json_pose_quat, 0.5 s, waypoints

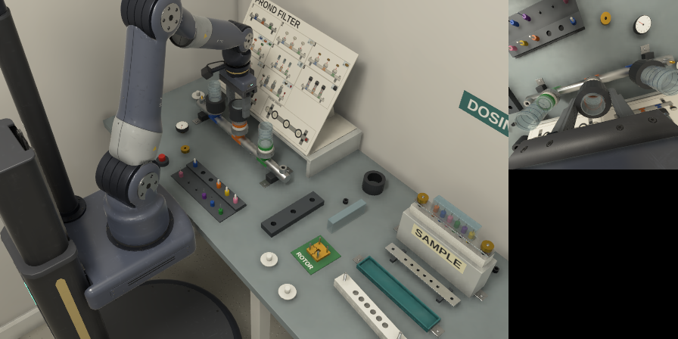R 461 134 943, 0 0 -100, 0 100 0, 57. Base. Camera -233 -850 1892, 43 57 -70, 79 -61 -1
{"arm": {"position": [0.461, 0.134, 0.943], "rotation": [0.000, -0.001, 1.000, -0.002], "gripper": 0.057}, "base": [0.000, 0.000, 0.000]}

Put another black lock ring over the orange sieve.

{"arm": {"position": [0.460, 0.133, 0.910], "gripper": 0.050}}
